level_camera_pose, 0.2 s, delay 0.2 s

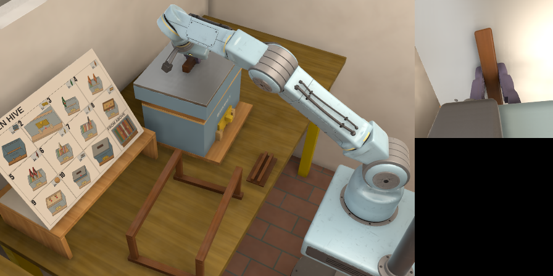R -53 844 1175, 18 90 40, 91 0 -41, 21. Camera 1125, 0 72 70, 100 0 0
R487711544518590540591500459021

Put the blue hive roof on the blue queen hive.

R487713544518590540591500459007
